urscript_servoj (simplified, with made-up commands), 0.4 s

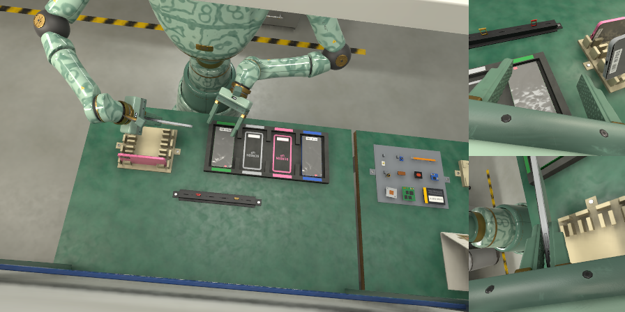R joints 55 40 -68 90 -105 89 -70, 410 -117 158, -29 58 -76, 93 -1 -37, 8. L joints 25 44 -74 126 -3 -69 -97, 387 94 132, 79 -32 -52, -43 -90 -10, 84. Torso joints 419. Base. Camera 862 115 1131, -35 3 -94, -12 99 8
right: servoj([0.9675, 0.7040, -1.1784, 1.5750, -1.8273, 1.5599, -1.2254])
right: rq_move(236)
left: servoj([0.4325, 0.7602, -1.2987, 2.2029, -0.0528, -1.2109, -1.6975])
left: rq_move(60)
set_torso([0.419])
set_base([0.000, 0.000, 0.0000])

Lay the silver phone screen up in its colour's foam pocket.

right: servoj([1.0865, 0.4218, -1.2976, 1.2512, -1.8229, 1.7508, -1.1501])
right: rq_move(254)
left: servoj([0.5062, 0.8589, -1.4060, 2.2376, -0.2318, -1.0031, -1.8442])
left: rq_move(27)
set_base([0.000, 0.000, 0.0001])
